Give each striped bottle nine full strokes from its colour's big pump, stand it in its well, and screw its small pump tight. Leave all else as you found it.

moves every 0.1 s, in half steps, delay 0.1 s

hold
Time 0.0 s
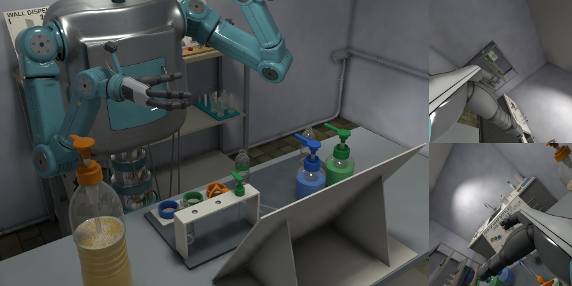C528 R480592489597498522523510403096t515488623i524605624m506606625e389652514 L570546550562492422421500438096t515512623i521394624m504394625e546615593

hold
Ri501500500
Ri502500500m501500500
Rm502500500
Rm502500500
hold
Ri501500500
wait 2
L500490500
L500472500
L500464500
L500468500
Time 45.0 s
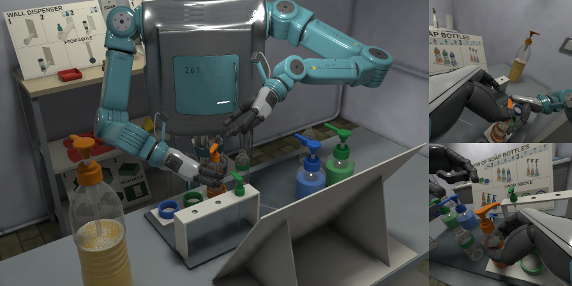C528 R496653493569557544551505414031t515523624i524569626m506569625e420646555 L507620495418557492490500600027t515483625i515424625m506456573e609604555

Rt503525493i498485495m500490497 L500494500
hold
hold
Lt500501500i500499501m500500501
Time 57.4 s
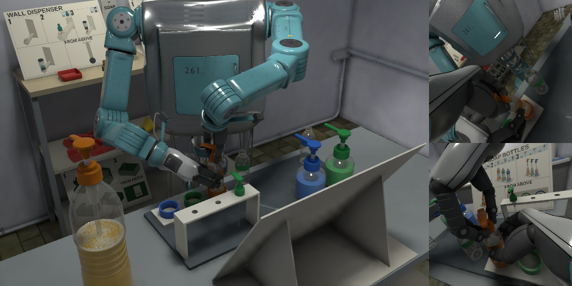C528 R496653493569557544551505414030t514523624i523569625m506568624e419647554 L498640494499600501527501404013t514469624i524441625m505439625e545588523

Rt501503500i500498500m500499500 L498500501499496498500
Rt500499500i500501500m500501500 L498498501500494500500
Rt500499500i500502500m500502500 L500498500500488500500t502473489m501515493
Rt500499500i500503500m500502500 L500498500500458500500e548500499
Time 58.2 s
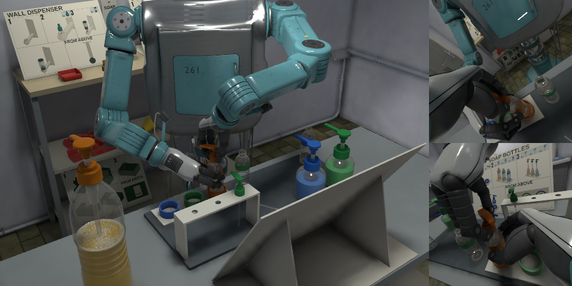C528 R496653493569557544551505414041t514518625i524575626m506574625e420647555 L497640494501600500576499435014t512469624i524441625m507438625e567589524

Rt501500500 L501498502501402502500
L501498502499406503500e578478527
L500498500499410503500
L500498500501416502500
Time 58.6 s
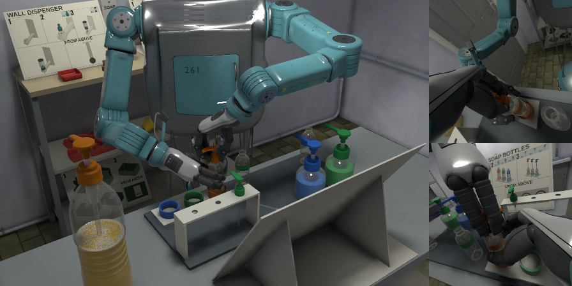C528 R496653493569557544551505414044t515517625i524575626m506576626e420647555 L498640494501600500600499500014t512469624i524441625m507438625e583585530

Rm501500500 L501500502501422502500t506472489
L499500503501424502500e512494505
L498500501500418500500e500524500
L499500498500412500500
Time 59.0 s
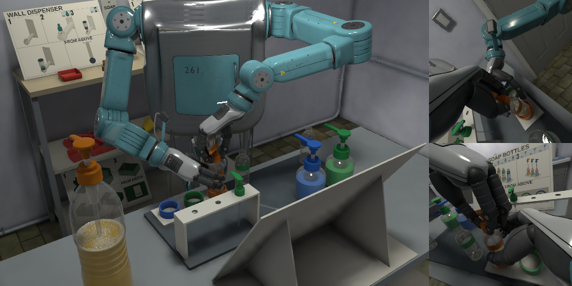C528 R496653493569557544551505414044t515517625i524576626m507576626e420647554 L497640495500600500583500555014t513469624i524441625m507438625e586583531

L499498498498406501500
L500498500500404500500t507472489m498516492
L499498498500402500500
Rt500504500i500497500m500496500 L499500498500408500500e423510475
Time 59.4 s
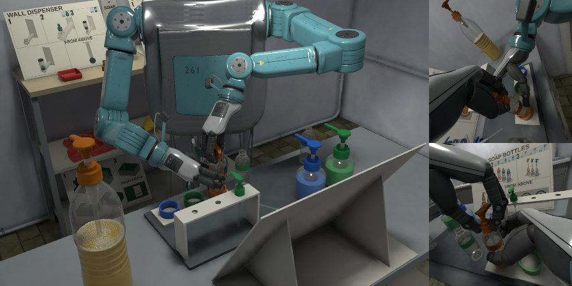C528 R496653493569557544551505414043t515517625i524576626m507576626e420647554 L497640495499600500529500596014t514469624i524441625m506439625e576586527

Rt500506500i500495500m500494500 L500502500499444498500
Ri500495500
Rt500505500i500495500m500494500 L503502501501500497500
Rt501500500i500499500m500494500 L501504502500510500500t501472488
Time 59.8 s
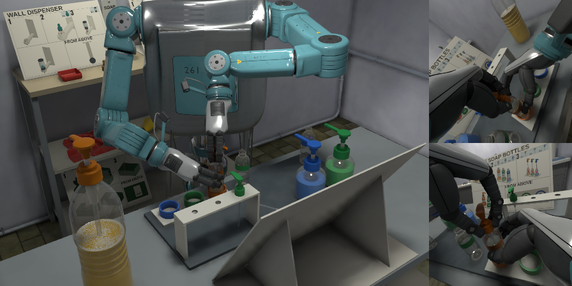C528 R496653493569557544551505414035t514521625i524571626m507571626e420647555 L497640494500600500495500600013t518469624i524441625m505440625e570587525

Rt501506499i500497499m500497499 L500504500500544500500
Rt502518496i499492498m499493497 L500502500502578499500e563490520
Rt503529491i499487497m499489495 L503502501502594499500
Rt503532489i498486496m499487494 L501502502500596500500
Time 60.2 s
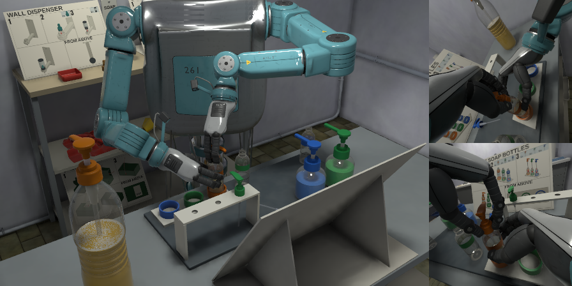C528 R496653493569557544551505414032t515522625i524570625m506569625e420647555 L497640495500600500534500594013t518469624i524441625m505440625e580585528

Ri498485496m500486495 L500502500501592502500e540484518
L500502500501586502500t499473489e523476511
L502500499501580502500
L501500497500578500500
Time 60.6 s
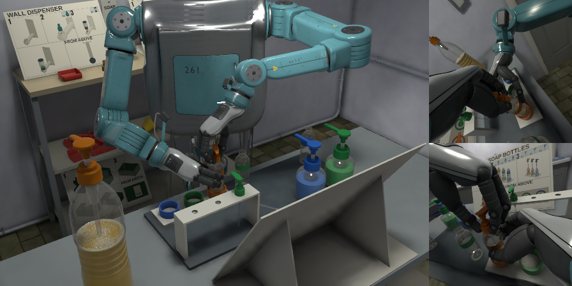C528 R496653493569557544551505414030t514524624i523569625m507569625e420646555 L497640495500600500585500553013t517469624i524441625m505440625e586582531

L499502498498580501500
L500502500500584500500
L500502500500590500500
L500502500500596500500
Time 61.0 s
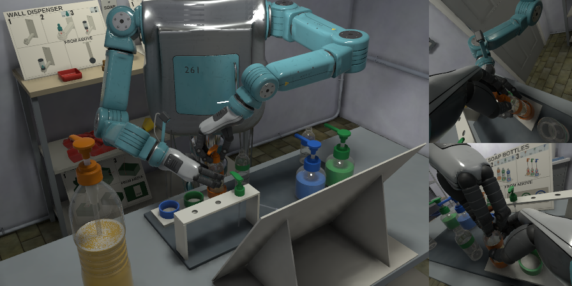C528 R496653493569557544551505414030t514524624i523570625m507569625e420646555 L498640494500600500600500495013t517469624i524441625m505440625e579589528

L498502501500598500500
L498502501500598500500e403498474
L498502501499598498500t499473489m500514493
L498502501499600498500e382484486
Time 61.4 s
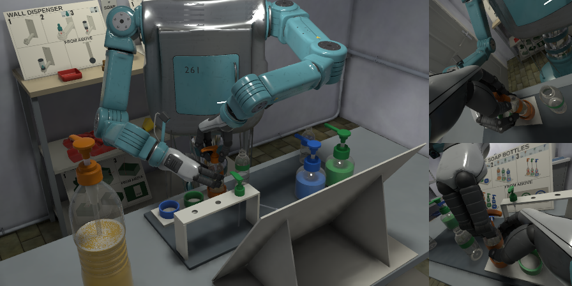C528 R496653493569557544551505414030t514524624i523570625m507569625e420647554 L497640494499600500572501431013t517468624i524441625m505440625e560590523

L499502503499592498500
L499500503499558498500
L501500502500522496500
Lt498473488
